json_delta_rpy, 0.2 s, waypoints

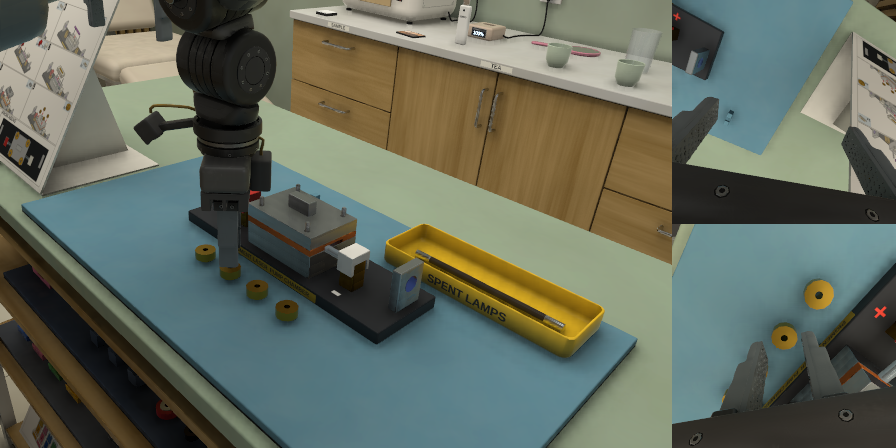R 512 -182 904, 0 0 -100, 83 56 0, 32. L 626 69 1098, 0 0 -100, 0 100 0, 110. Camera 50 -554 1258, 78 40 -48, 49 -87 7

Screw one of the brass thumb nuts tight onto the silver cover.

{"right": {"position": {"x": 0.2, "y": -0.1, "z": -5.2}, "rotation": {"roll": 0.0, "pitch": 0.0, "yaw": 0.1}}, "left": {"position": {"x": -0.3, "y": 0.0, "z": 0.1}, "rotation": {"roll": 0.0, "pitch": -0.1, "yaw": 0.0}}}
